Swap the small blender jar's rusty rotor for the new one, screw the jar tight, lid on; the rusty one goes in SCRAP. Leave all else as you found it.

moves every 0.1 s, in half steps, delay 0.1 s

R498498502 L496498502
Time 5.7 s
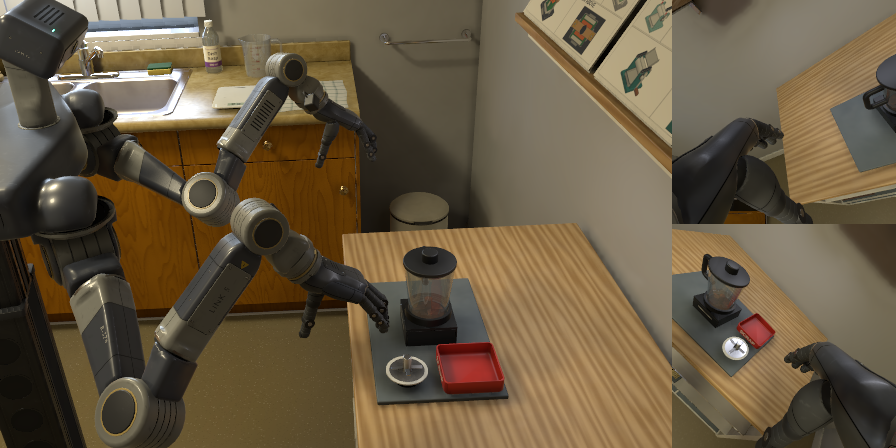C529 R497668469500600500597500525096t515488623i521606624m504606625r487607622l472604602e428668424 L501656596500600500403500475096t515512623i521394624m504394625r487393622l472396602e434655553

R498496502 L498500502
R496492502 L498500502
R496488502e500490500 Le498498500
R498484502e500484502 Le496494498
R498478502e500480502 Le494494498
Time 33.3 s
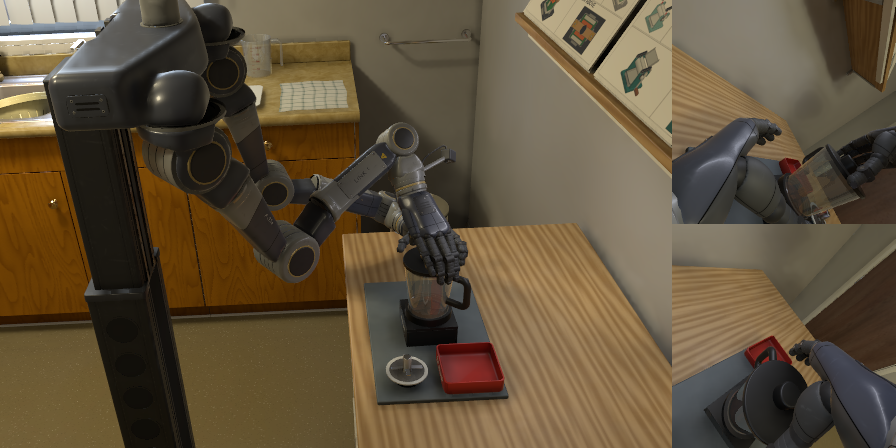C529 R541683536500600500533500406096t515475616i521618617m504619618r487619614l472616594e471660523 L545697567485500401401500515096t515518620i521388621m504388622r488388618l472390599e458672601

R498500498500552500500e497448572
R498500498500550500500e506444562
R496500498500536500500
R496500498500516500500e506480516
hold
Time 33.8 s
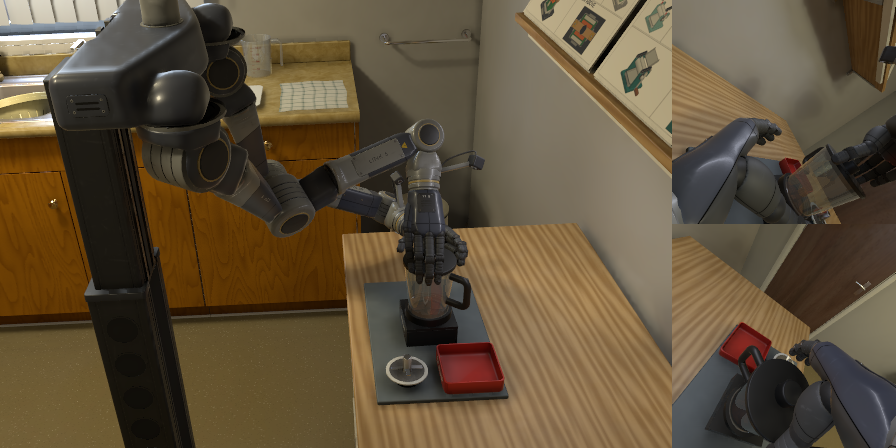C529 R541684536500600500492500400096t515475616i521618617m504619618r487619614l472616594e471649536 L545698567485500401401500515096t515518620i521388621m504388622r488388618l472390599e458672601

R498498498
Rt500501501i500498501m500499501r500499501l500499501
R500500500t500508505i500489507m500491506r500490506l500491507
R500502500t500512507i500487507m500488507r500487507l500489508
R498502500i500486507m500487506r500487506l500489507e498492510
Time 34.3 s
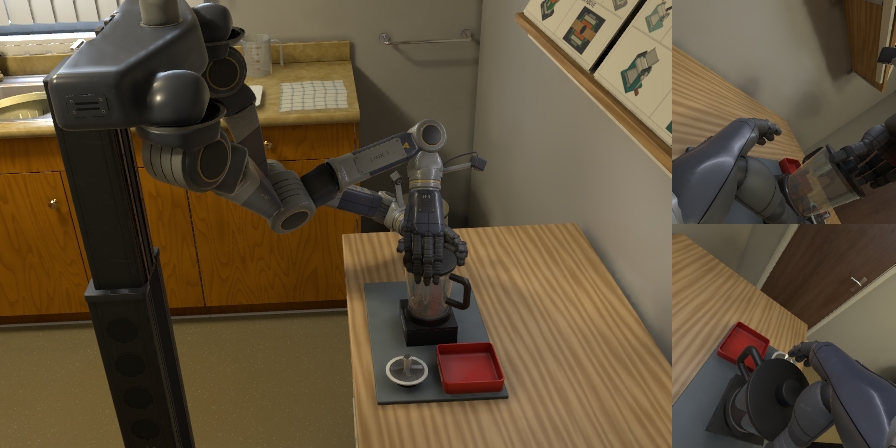C529 R541684536500600500492500400096t515479618i521613621m504614621r487614618l472611598e472649536 L545697567485500401401500515096t515518620i521388621m504388622r488388618l472390599e458672601

R498502500t500507503i500486503m500487502r500488502l500490506e496490512
Rt500511503i500493502m500488501r500489501e498492510
R498502498t500507501i500502499m500499500r500496500l500497502
R498502500t500514503i500498501m500499501e498492508
Rt500525504i500488503m500495501e496490510
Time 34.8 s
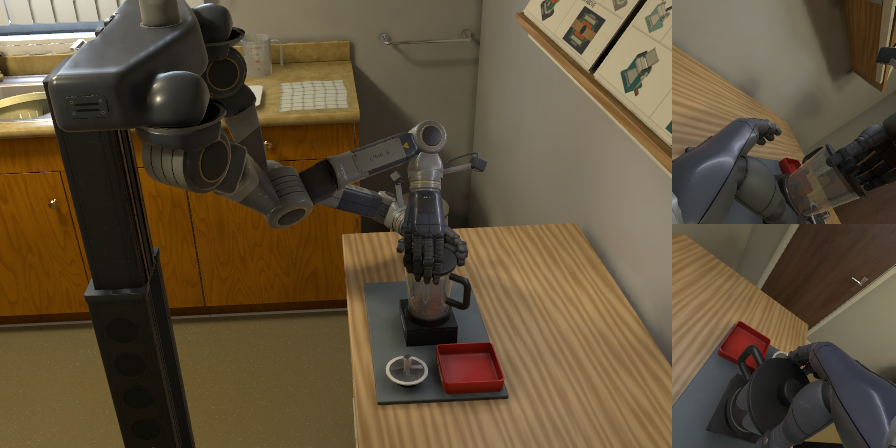C529 R541685537500600500492500400096t515489623i521605624m504602625r487599622l472599605e471647538 L545697567485500401401500515096t515518620i521388621m504388622r488388618l472390599e458673601

R496502498500490500500t501533504i500481505m500490501r501496501e486496510
R498502498500472500500t500531503i499480504m500489501r501494501e470508506
R496504498500446500500t500535503i499476505m501485500l501497501
R496504500500420500500
R496504500498404500500t499536503m501487500
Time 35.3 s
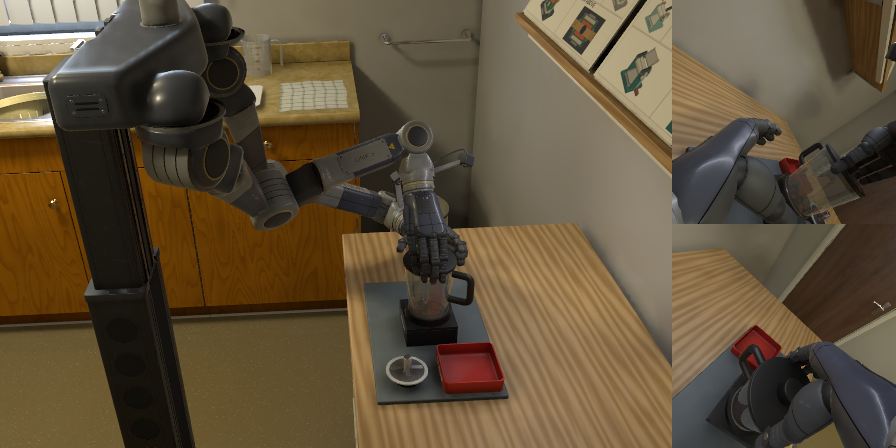C529 R541684537500600501530501405096t516490624i521605624m504601625r487599622l472597606e461653538 L545697567485500401401500515096t515518620i521388621m504388622r488388618l472390599e458672601

R496504502498398500500e440562446
R496504502500396500500
R494504500500396500500e467556420
R494504500498394500500
R494504500498394500500
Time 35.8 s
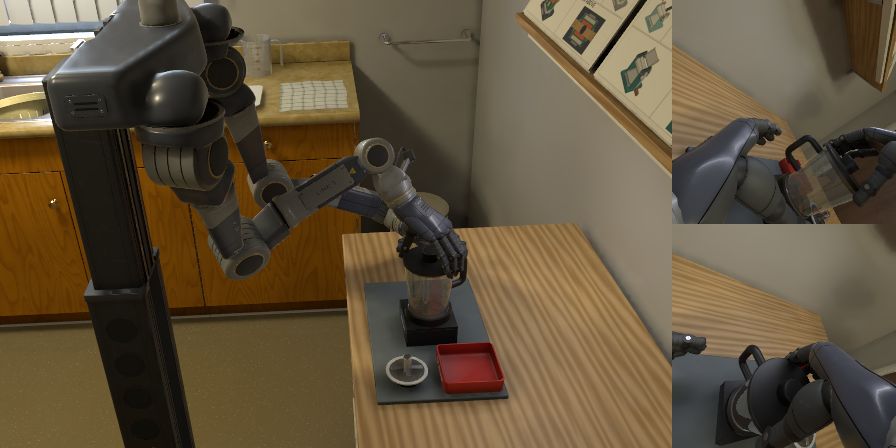C529 R541684538499600501592501461096t516490624i521605625m504601625r487598622l473596606e450665524 L545697567485500401401500515096t515518620i521388621m504388622r488388618l472390599e458672601

R492504500500394498500
R492504498500394498500
R492504498500394500500
R492504498500396500500e542494502
R494504496500396500500e556486512
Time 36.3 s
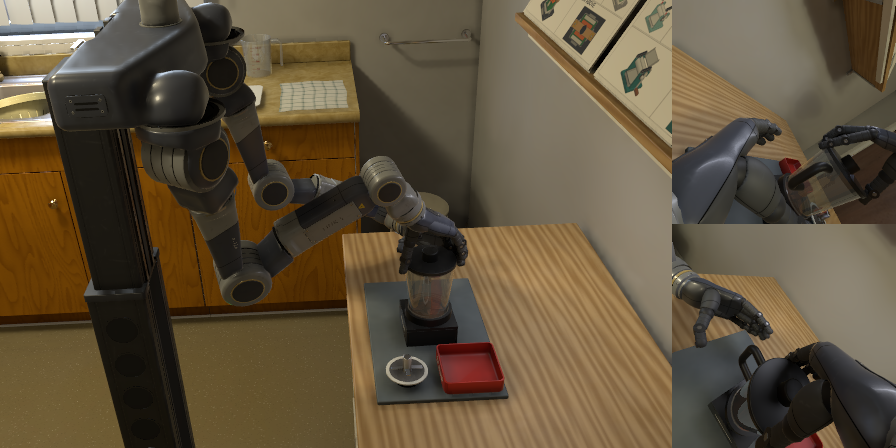C529 R540684538499600500583501556096t515490624i521604625m504601625r487598622l473596606e453671511 L545697567485500401401500515096t515518620i521388621m504388622r488388618l472390599e458672601

R494504496502394500500
R494504496502394500500
R496504496500394500500
R496504494500412500500e568468503
R496504496502440500500
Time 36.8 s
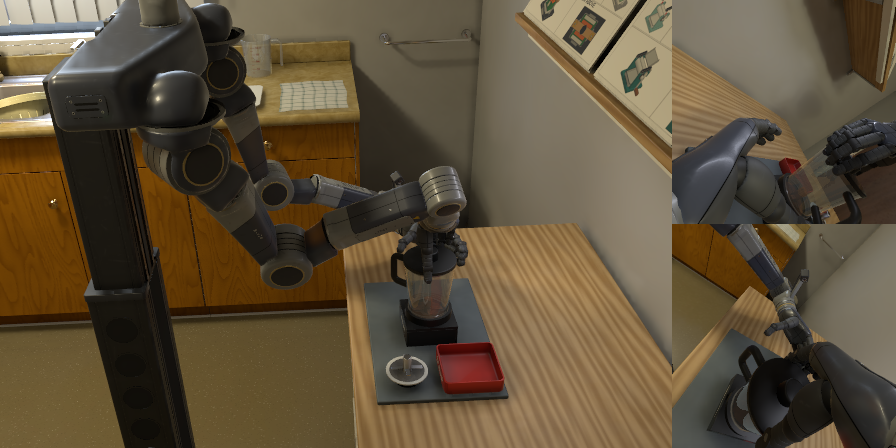C529 R539684537500600499501501600096t515489623i521604625m504600625r487598622l473596606e472664514 L545697567485500401401500515096t515518620i521388621m504388622r488388618l472390599e458672601

R496504496502458500500t498537503i499479504m501489500
R496504498500462500500
R498502498500464500500e532496460
R498502498502464500500e537502430
R498502498502458500500e543494422
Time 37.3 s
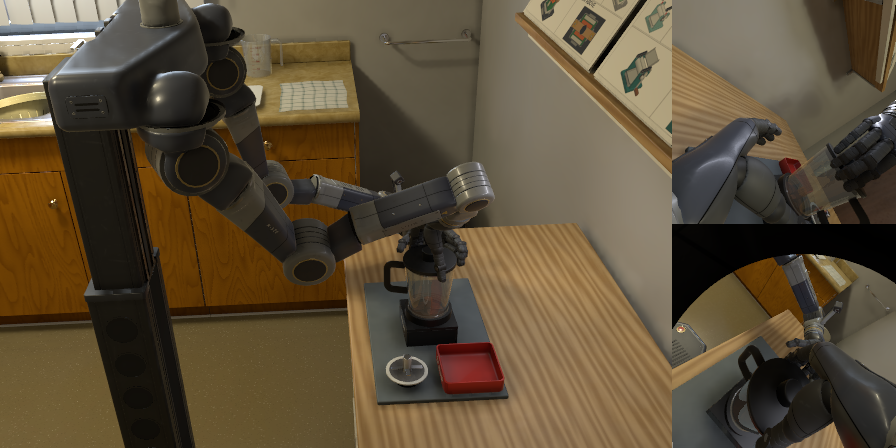C529 R539684536500600499459501591096t515489623i521604625m504600625r487598622l473596606e484660506 L545697567485500401401500515096t515518620i521388621m504388622r488388618l472390599e458673601

R498502498502452500500e549480426
R498504498502448500500e550468436
R498504498502448500500e552460448
R498502498502440500500e558446456
R498504498500428502500e566428468
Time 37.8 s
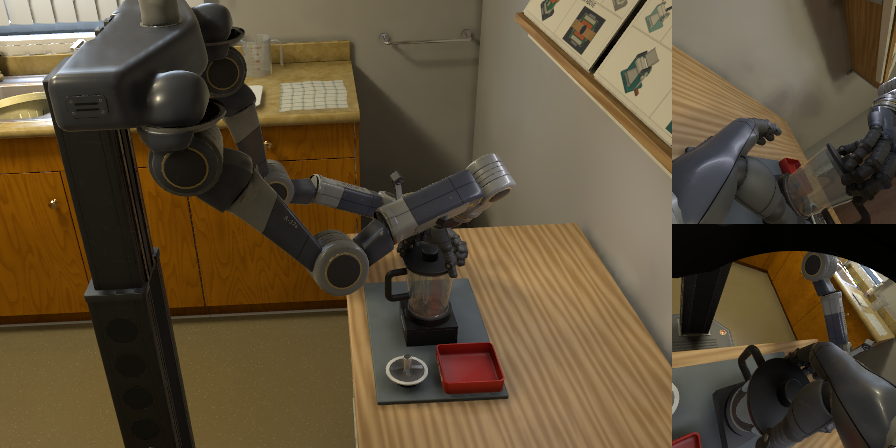C529 R540684536501600500421501561096t515489623i521604625m504600625r487598622l473596606e498651490 L545697567485500401401500515096t515518620i521388621m504388622r488388618l472390599e458672601

R498504498500420502500e566414484
R498504498502416502500e558408504
R500504498502416502500e548406522
R500504498500430500500e532424528
R498502498500450500500e520450528
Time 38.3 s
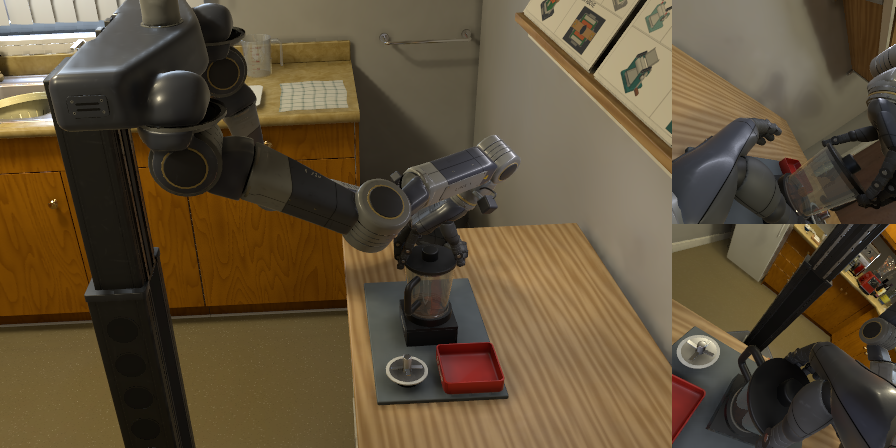C529 R540684536501600499400501492096t515489623i521604625m504600625r487598622l473596606e512628491 L545697567485500401401500515096t515518620i521388621m504388622r488388618l472390599e458672601

R498504498502472502500
Rt500537504
hold
R496504498500498500500
hold
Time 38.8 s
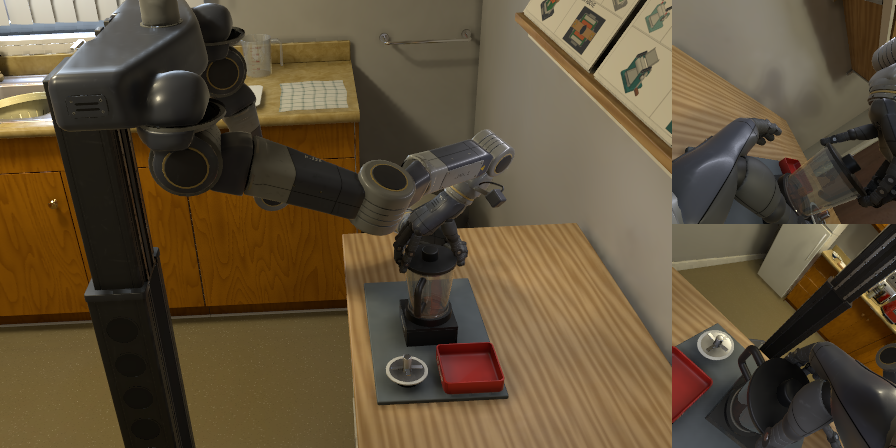C529 R540683536501600500402501479096t515489623i521604625m504600625r487598622l473596606e513625492 L545697567485500401401500515096t515518620i521388621m504388622r488388618l472390599e458672601

hold
Rt500529504i499483503m500491500r501497500l500499501
R496506498t500511503i499494502m500497501r500499500l500500501
Rt500499500i500501500m500501500r500501500l500501500
Rt500498499i500502500m500502500r500502500l500502499
R498504498t500496498i500501500m500503500r500503500l500504498
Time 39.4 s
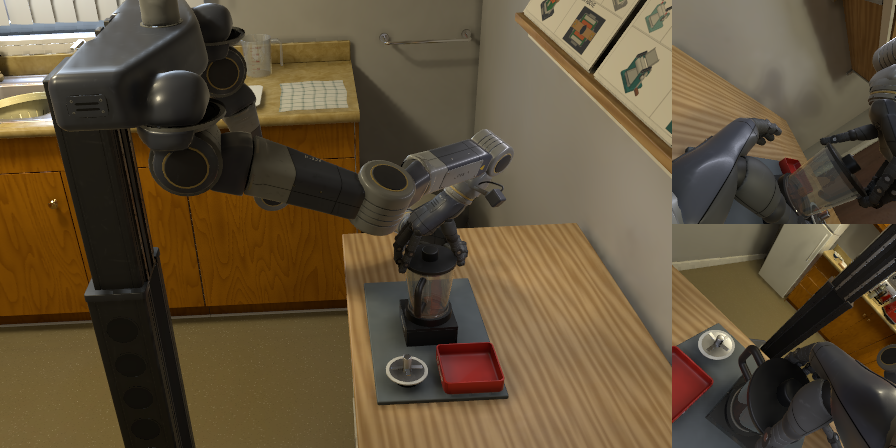C529 R540684536501600500402501479096t515487623i521606624m504602626r487599622l473596607e513625492 L545697567485500401401500515096t515518620i521388621m504388622r488388618l472390599e458672601

R498496498t500496498i500502499m500504500r500504500l500505498
R496476500t500491495i500511493m500513494r500516494l500510494e510474498
R496456498500504500500t500490494i500514491m500515492l500516490e514454486
R496446486500518500500t497493496e512462468
R494448474500538500500t500497498i500504497r500507496l500509493e506476442
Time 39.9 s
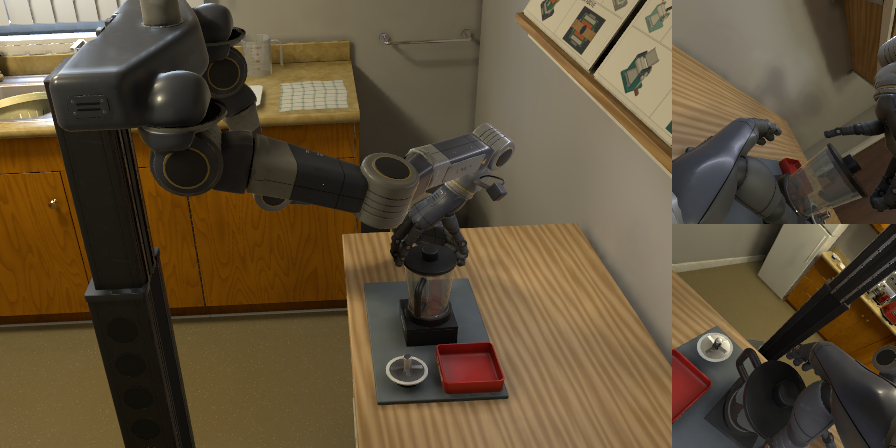C529 R541679536500600500402500480096t516478618i521615619m504614621r487613618l473607601e515620491 L545697567485500401401500515096t515518620i521388621m504388622r488388618l472390599e458672601

R492468460500562500500t500499499l499505496e497494412
R490490450502580502500i500498501e483516390 L498498494
R490500446502590502500t500500499e467530382 L496498482500502500500
R490500444500592500500e453534382 L494496468500506500500
R490498446500590500500e439536388 L492494448500512500500
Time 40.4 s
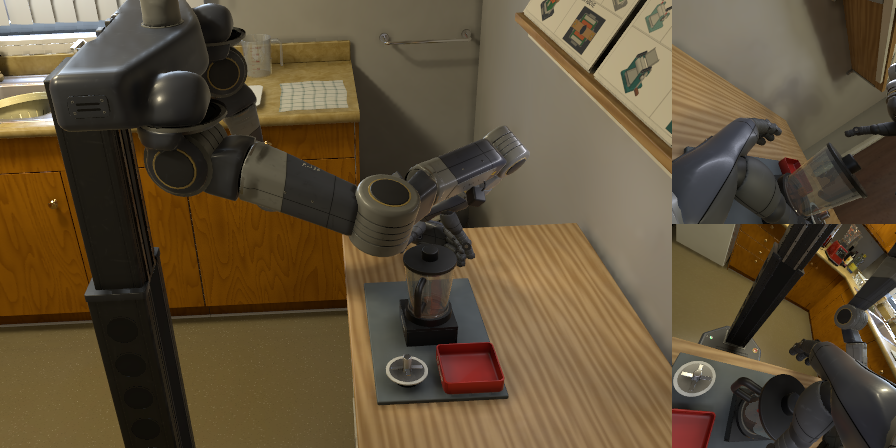C529 R539672524500600499412500548096t515475615i521619616m504619618r487620614l472617593e508622458 L545697565483500401401500517096t515518620i521388621m504388622r488388618l472390599e458672601

R490498448502590500500l500499501e427546399 L489494430500514500500
R490500448502590500500 L489494418500516500500
R492500446500590500500 L489494412500518500500
R492498448500590500500 L489494420500516498500
R490500448500590500500e406526441 L487496432500512500500
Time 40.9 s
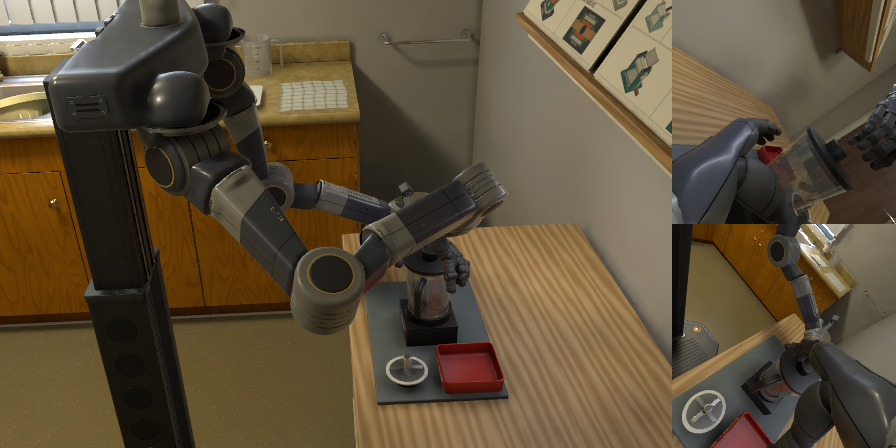C529 R537672509501600500481500598096t515475615i521619616m504619618r487620614l472616594e484634434 L542696544469500405405500531096t515518620i521388621m504388622r488388618l472390599e461672597

R490500450500590502500e408520451 L486496450500506500500
R490498450500590502500e412520463 L488498466
R490498450500590500500e418520475 L492500484500500500500
R492498452500588500500e428520485
R494498462500572500500e448518494
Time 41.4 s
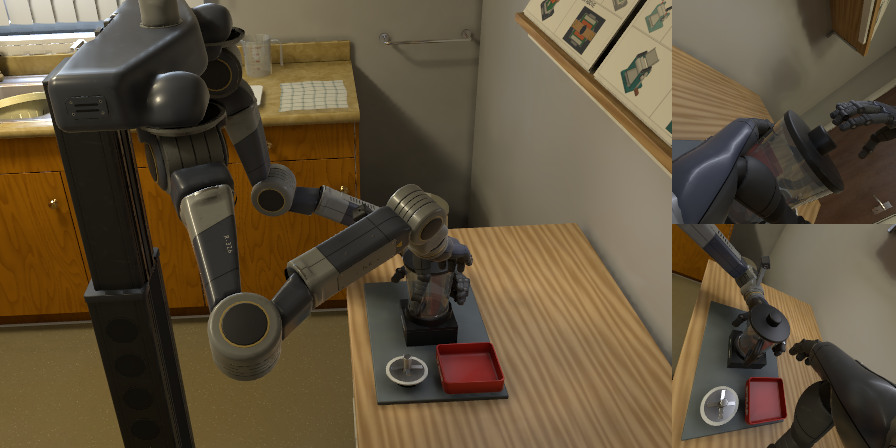C529 R535672495500600500555500583096t515475615i521619616m504619618r487620614l472616594e464638426 L539696533465500406406500535096t515518620i521388621m504388622r488388618l472390599e461672595

R494500472500554500500e468514500
R496500486500530500500
L498498502
hold
R498498502
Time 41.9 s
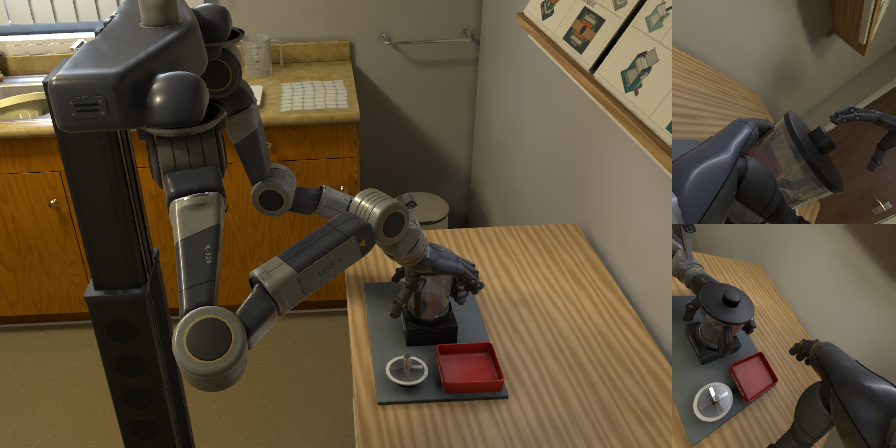C529 R534672489500600501585499553096t515475615i521619616m504619618r487620614l472616594e455642425 L540696534465500406406500535096t515518620i521388621m504388622r488388618l472390599e461672595

hold
hold
hold
R496500504 L498498504
hold
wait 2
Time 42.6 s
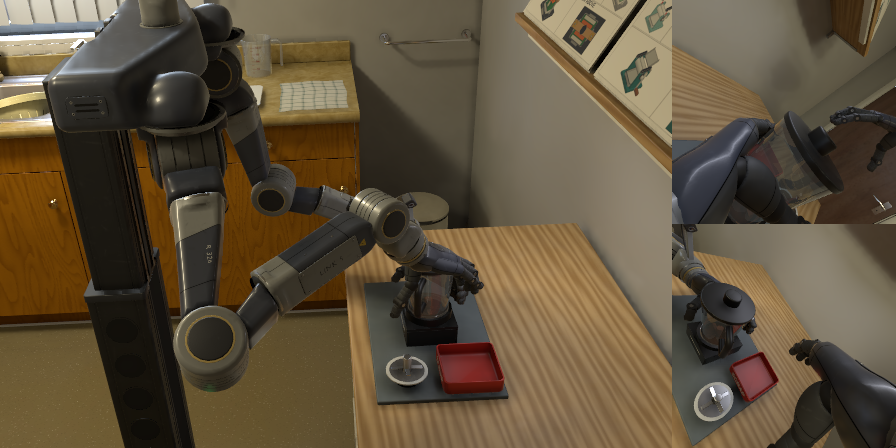C529 R534672489500600500585500553096t515475615i521619616m504619618r487620614l472616594e456642425 L540696534465500406406500535096t515518620i521388621m504388622r488388618l472390599e461672595

Rt500506504i500492505m500491505r500491506l500492506 Lt500493504i500509504m500508503r500508503l500510506
Rt500511507i500488507m500488507r500488507l500489508 L498500498t500489504i500512504m500512503r500511503l500512507
Ri500488508m500488507r500487507l500489508 Lt500489504i500512504m500511503r500510503
Rt500507504i500489505m500489503r500487503l500490506 L498498500t500501500i500501500m500509501r500510501
Rt500508503i500490503m500488501r500489501l501492505 Li500493498m500513500r500513500
Rt500513502i500491501m500488500r500488500l501493503 Lm500512500r500512500l500499500
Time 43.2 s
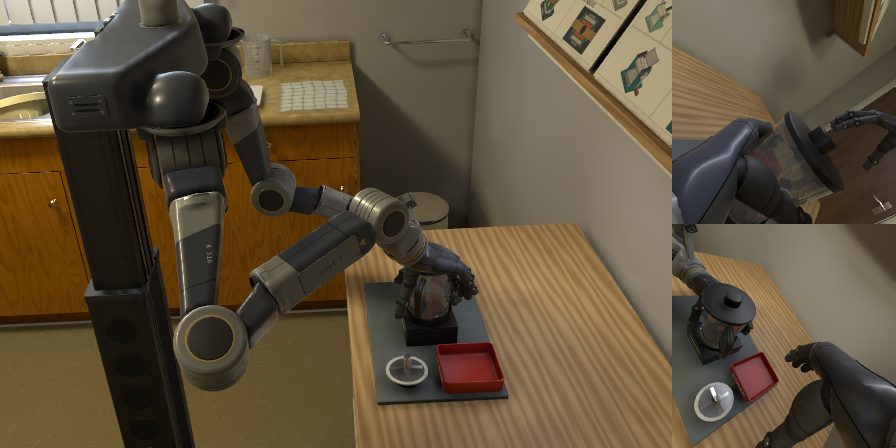C529 R534672489500600500585500553096t515486622i521604624m504604625r487603622l472601604e456642425 L539696534465500406406500535096t515514622i521397624m504402625r488402622l472402605e461672595

Ri500489501m500487501r500488500l500497502 Li500496499m500512500r500512500l500492496
Rt501509500i500488500m500487500r500488500 Lt501492503i500501500m500499500r500495500
Rt500511500i500487500m500488500r500488500l500495502 Lt501482505i500506502m500501500l500499500
Rt500512500i500489500m500488500r500488500l501493503 L496498500500498500500t501473506i500510503m500502500l500501500
Rt500513500i500488500m500489500r500489500l501493503 L498500500500488500500t499477504i500510502m500507499r500499500l500501500
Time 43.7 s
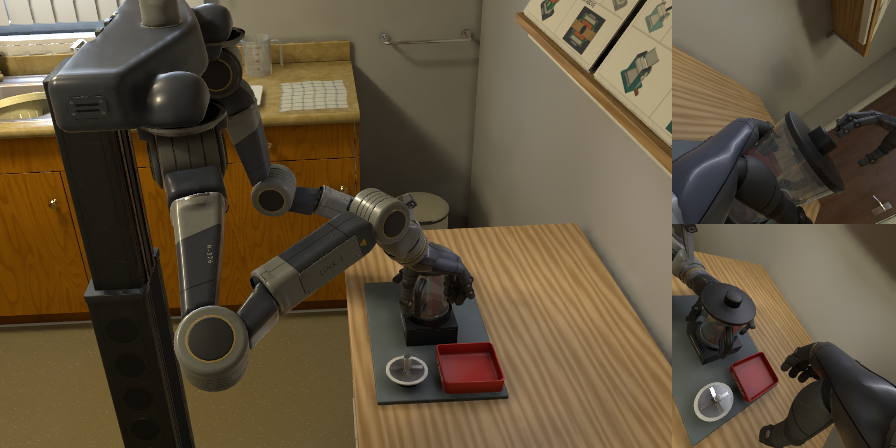C529 R534672489500600500585500553070t515501624i521587625m504585625r487586622l472596607e456642425 L539696534465500406406500535096t516513623i521394623m504407625r488406622l472396602e460672595

Rt500511500i500495500m500495500r500495500l500487501 L500500500500474500500t498482503i500509502m500510499r500503500l500497499
Rt500510500i500495500m500496500r500496500l500487501 L500500500500462500500m500511499l500496498
Rt500501500l500489500 L500500502500456500500r500501500
Rt501506499i500493499m500495499 L500500502500458500500r500498500
Rt501500500i500499500m500499500l500498500 L500500502500466500500l500502501
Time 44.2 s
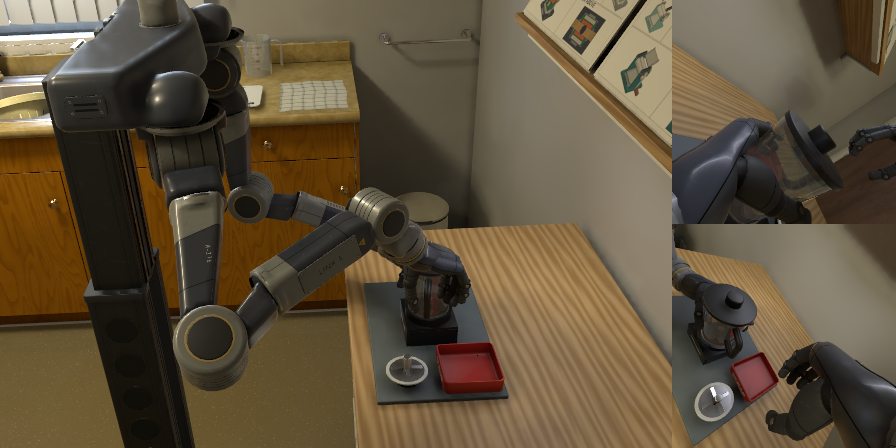C529 R534672489500600500585500553044t515517624i521576625m504575625r487575622l473577610e456642425 L540696533493500400400500507089t515506624i521398624m504407625r488406621l472393601e442676593

Rt500509499i500496499m500498499 L502500502500480500500
Rt499500500i500501500m500501500 Lt498485503r500502500
Ll500499499
hold
Li500505501m501509499r500499500l500498499
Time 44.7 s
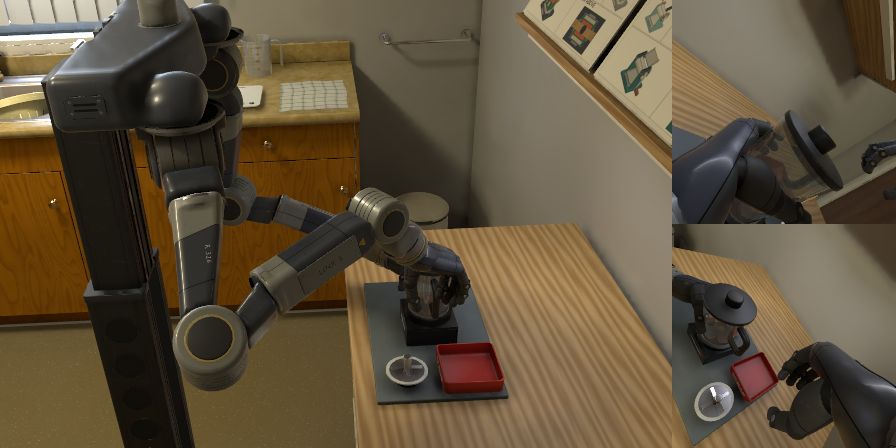C529 R534672489500600500585500553038t515520624i521573625m504573625r487574622l473576610e456642425 L540696533505500400400500495093t515510624i521398624m504407625r488406621l472395602e438676592

hold
R500500500
hold
Li500505502m500510500r500501500l500501501
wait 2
Li500507502l500502501
L502500500500492500500
L502500500500480498500
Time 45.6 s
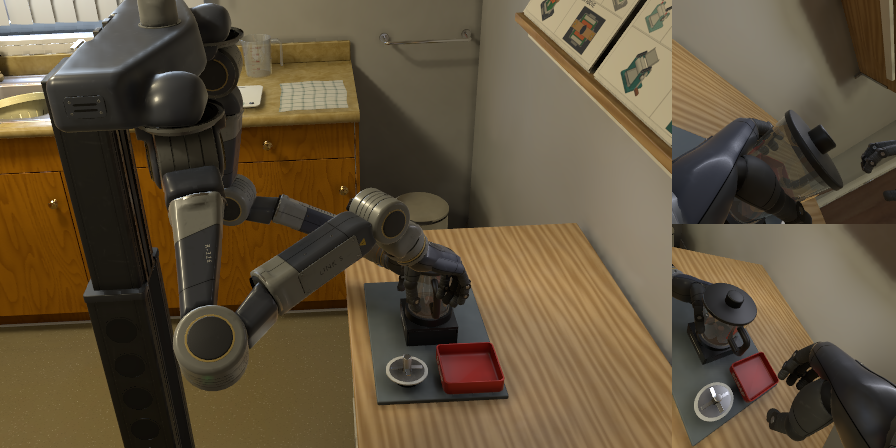C529 R534672489500600500585500553039t515519624i521574625m504574625r487574622l473576610e456642425 L540696534506500400400500494094t515510624i521396624m504406626r488405621l472395602e438676592

L502498502500470498500t498482503r500499500l500498499
L500496500500466498500
L500492500500474500500
L500482502500488500500t497486502i500508502m501510499r500501500l500502501
L500466504
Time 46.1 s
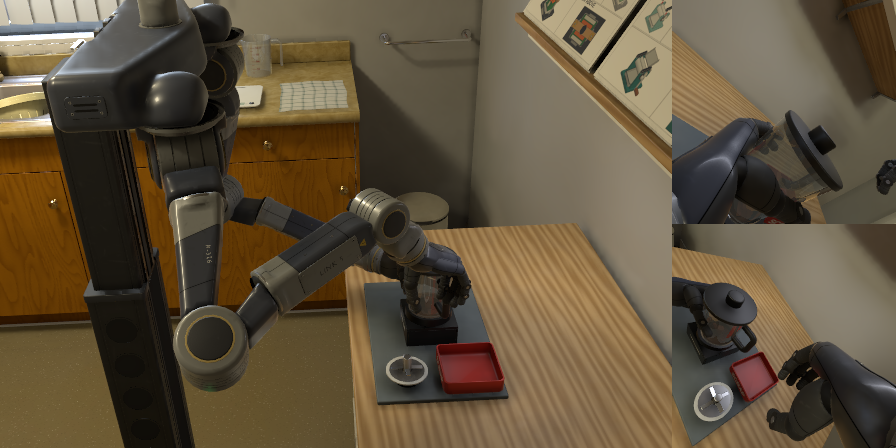C529 R534672489500600500585500553039t515519624i521574625m504574625r487574622l473576610e456642425 L541695533529500404404499471090t514506624i521397624m504407626r487405621l472394601e430676593

L500448504
L500448522500504498500t502487503m501511499l500498499
L504462556500508498500
L507480584500512500500
L509494600500516500500t502485503i500506502m501510499l500501501
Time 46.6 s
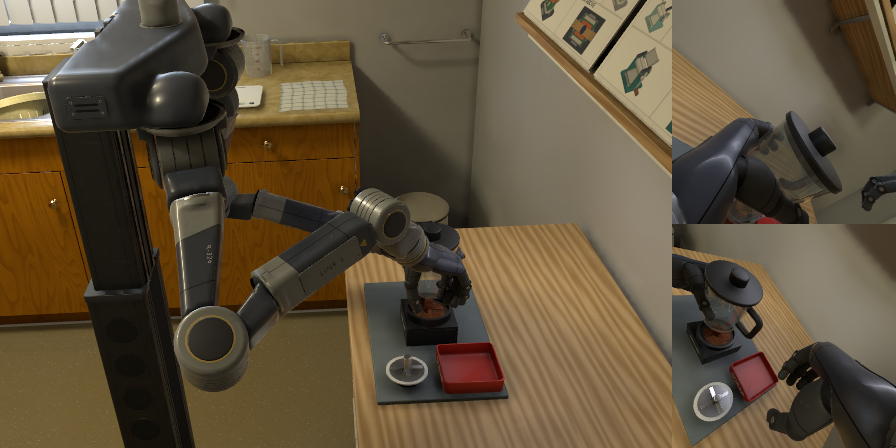C529 R534672489500600500585500553039t515519624i521574625m504574625r487574622l473576610e456642425 L543685539528500404404500472091t512508624i521398624m504407626r487405621l471394601e427675593

R500502510 L509502606498516500500
R502508524 L509500606498516500500
R502518542 L509500602500516500500
R504528560 L509500598500516500500t502486502i499509502
R505534574 L507498584500512498500
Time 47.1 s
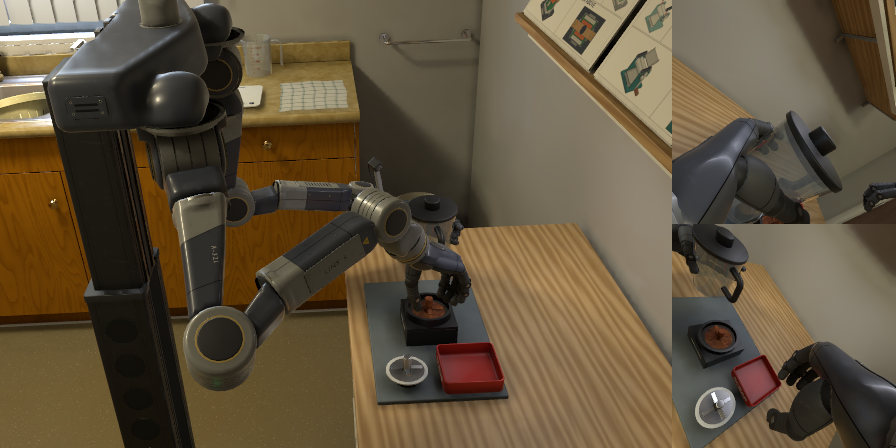C529 R535675494500600500585500553039t515519624i521574625m504574625r487574622l473576610e459643427 L545684567513500401401500487091t513507624i521396624m504406626r488405621l471395602e439676591

R507538584 L506498562500508498500
R507538586e554522544 L502498536500506500500
R505538586e552518548
R505538584 L498496502
R505540584
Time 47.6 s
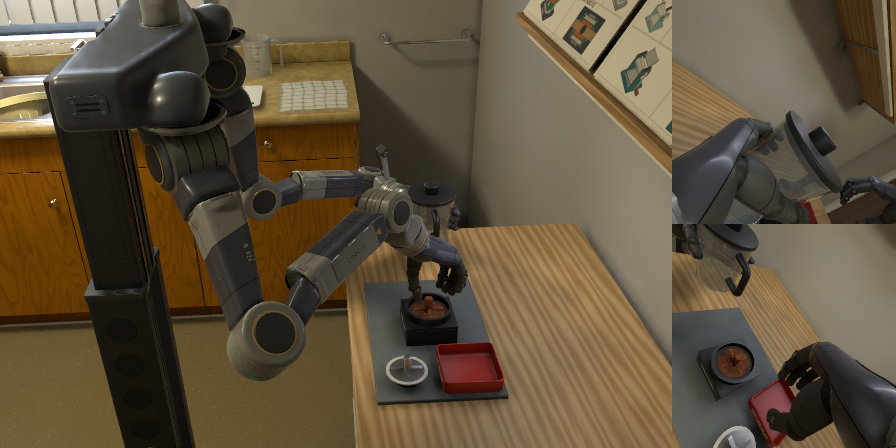C529 R538685516499600500585500553039t515519624i521574625m504574625r487574622l473576610e472650438 L547684581506500400400499494087t514505624i521399625m504407626r488406621l471395602e450675595

R505540578
R505542570
R504540550e522510536
R500534524
R498524504
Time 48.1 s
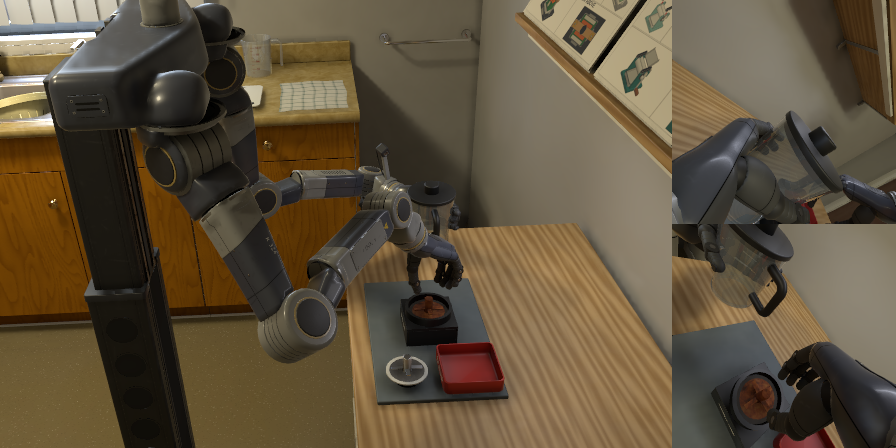C529 R540698536500600500585500553039t515519624i521574625m504574625r487574622l473576610e481655453 L547684582506500400400500494087t514505624i521399625m504407626r488406621l471395602e450675595

hold
R498500498
hold
hold
R498500500
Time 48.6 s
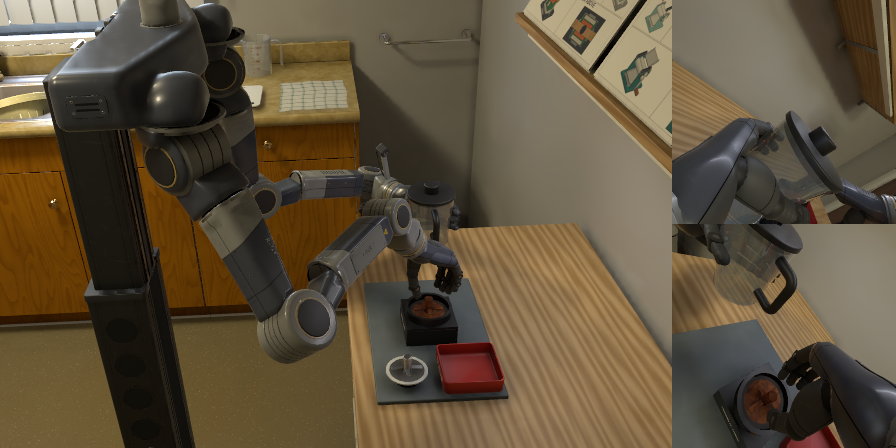C529 R540700537500600500585500553039t515519624i521574625m504574625r487574622l473576610e480656453 L547684581506500400400500494087t514505624i521399625m504407626r488406621l471395602e450675595

hold
L498498498
hold
L498500498
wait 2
R500512500t500503500i500497500m500497500r500496500l500497500 Lt502489503m500510500r500499500
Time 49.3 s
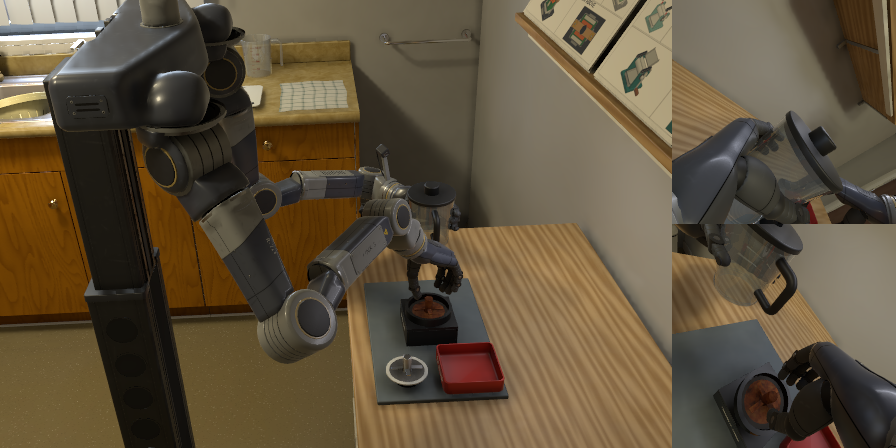C529 R540700537500600500585500553039t515519624i521574625m504574625r487574622l473576610e480656453 L547685581506500400400500494087t514505624i521399625m504407626r488406621l471395602e450675595

R502526498t500504500i500496500m500496500r500495500
R500532498r500495500l500496500
R498528498t500503500i500496500m500496500r500495500l500496500
R498516500t500503500i500497500m500496500r500495500l500496500
Rt500503500i500497500m500496500r500495500l500495500 Lt500485503i500506502m501510500r500501500
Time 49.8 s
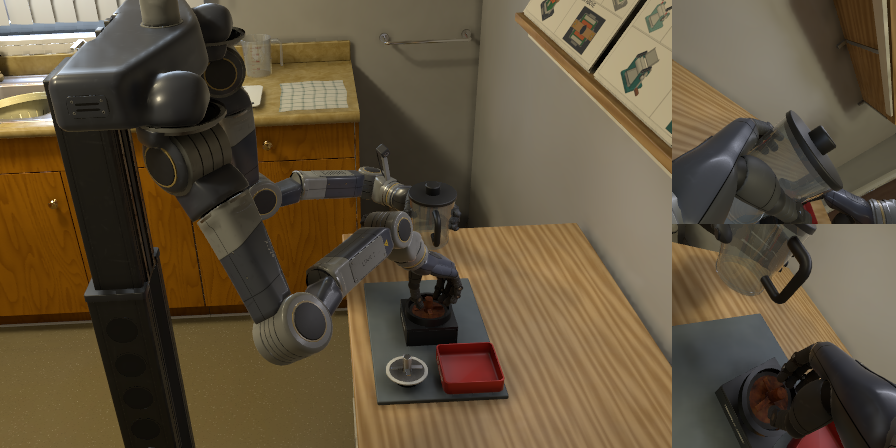C529 R541707537500600500585500553030t515523624i521569625m504569625r487568622l472571610e479658454 L547685581506500400400500494092t515509624i520398624m503407626r487405621l471395602e450675595

Rt500503500i500497500m500496500r500495500l500495500
Rt500503500i500497500m500496500r500495500l500495500
Rt500503500i500497500m500496500r500495500l500494500 Li500509502
Rt500504500i500496500m500496500r500495500l500494500
Rt500504500m500496500r500495500l500494500
